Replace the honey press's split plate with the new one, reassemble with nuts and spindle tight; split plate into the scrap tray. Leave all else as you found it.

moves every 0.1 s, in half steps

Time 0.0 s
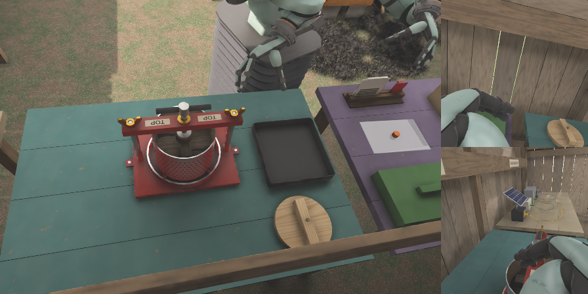C558 R535619362509568428401500488081t513490603i518589604m503590605e491560412 L632616401428556459449497586081t513510603i518411604m503411605e688640483

R499496503 L499498503
B500497496
B499488487
B498477474
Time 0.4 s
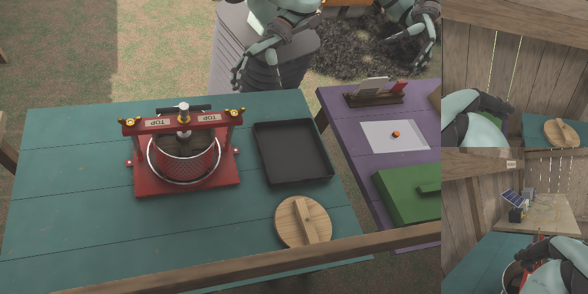C558 R530618362506568427400499491081t513490603i518589604m503590605e488560413 L629616399426555461451496587081t513510603i518411604m503411605e686640480

B497466461
B496456450
B495447441
B493441433
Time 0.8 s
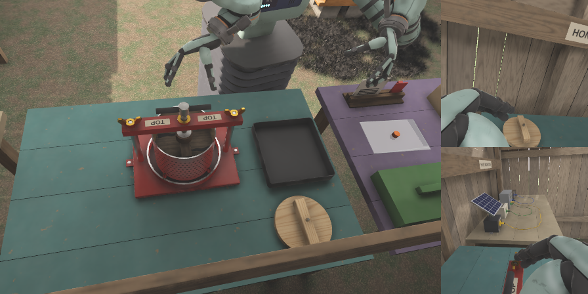C558 R489619361495569427400500507081t513490603i518589604m503590605e459560418 L591616381421556474466496594081t513510603i518411604m503411605e665640455

B492438429
B492436427
B493436427
L500496504 B493439429
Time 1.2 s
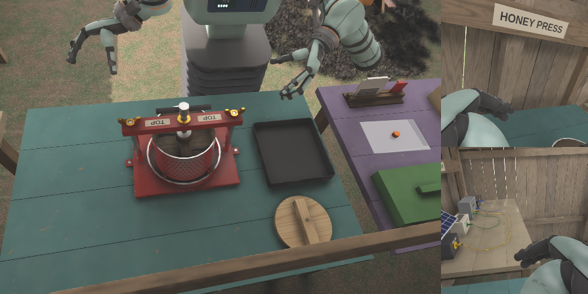C558 R434619372479568430404500529081t513490603i518589604m503590605e418560433 L538616368418556492488497599081t513510603i518411604m503411605e627640424

B493444435
B495450444
B496458453
B497469464
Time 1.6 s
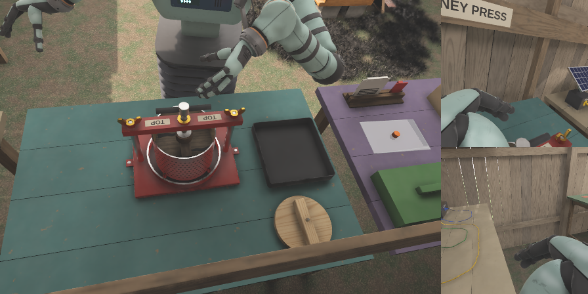C558 R395619387468569435410501544081t513490603i518589604m503590605e389560451 L498616366417556505504497600081t513510603i518411604m503411605e593640406

B498480477
B500492490
hold
hold
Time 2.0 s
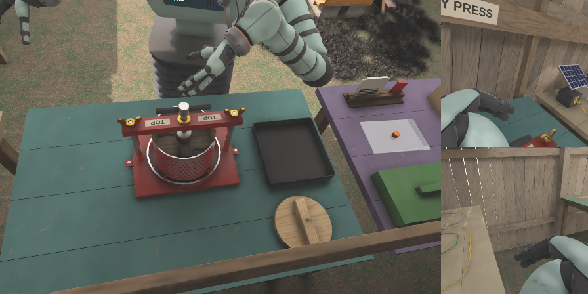C558 R391618390466568436412500547081t513490603i518589604m503590605e383559456 L493616366417556508507496600081t513510603i518411604m503411605e585640403

hold
hold
hold
hold
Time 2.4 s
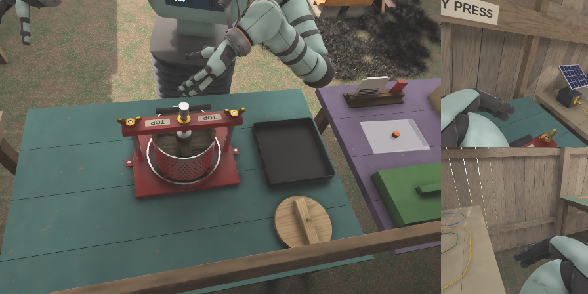C558 R390619390466568436412500547081t513490603i518589604m503590605e382560456 L492616367417556508507497600081t513510603i518411604m503411605e585640402

hold
hold
hold
hold
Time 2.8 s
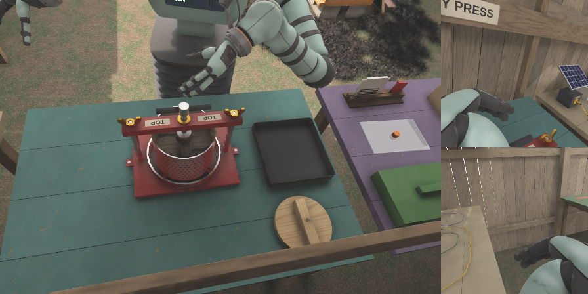C558 R391619390466568436412500547081t513490603i518589604m503590605e382560456 L492616366417556508507496600081t513510603i518411604m503411605e585640402

R499498503499500498500
R500500504499502494500
R501502506500502488500e493504508
R501508506501504481500e489506513
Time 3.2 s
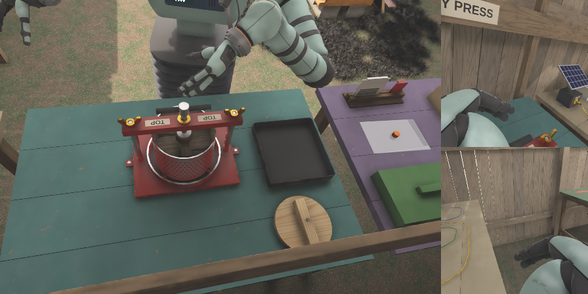C558 R390620390470571436412506548081t513490603i518589604m503590605e381561457 L492616366417556508507497600081t513510603i518411604m503411605e585640402

R506512506500504472500e484510516
R511516508500506463500e479516521
R517522509500506454500e476522523
R525530509499506445500e472528523
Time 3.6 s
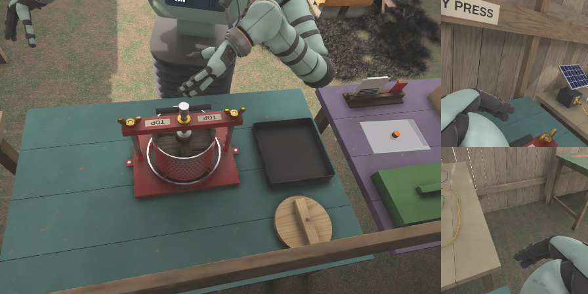C558 R394625391490577437421532552081t513490603i518589604m503590605e377564462 L492616366417556508507497600081t513510603i518411604m503411605e585640402

R538532506499508436500e469532522
R553530505498508428500e468542520
R570522498496510420500e467548519
R585510491496514411500e467554514
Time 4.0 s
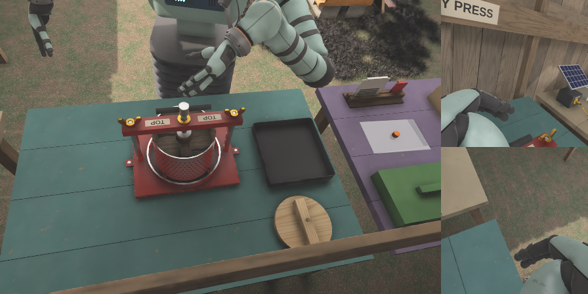C558 R408631391528570434455570556081t513490603i518589604m503590605e370573467 L492616366417556508507497600081t513510603i518411604m503411605e585640402

R594490484493516401500e466562510
R600466474491520395500e465566503
R597438464494524387500e471574493
R585416452497530380500e475580484
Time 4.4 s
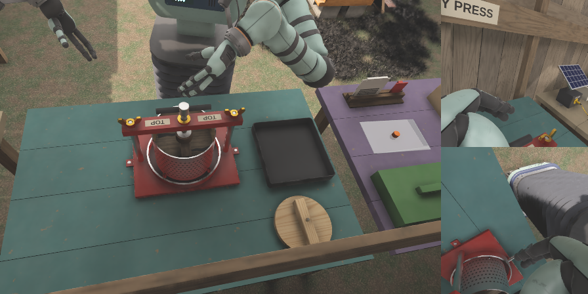C558 R430621384557530424530579553081t513490603i518589604m503590605e363587467 L492616367417556508507497600081t513510603i518411604m503411605e585640402

R565396436502538377500e477584476
R541390426510542375500e486586462
R516398418523542377500e495584450
R497420410536542381500e502580442
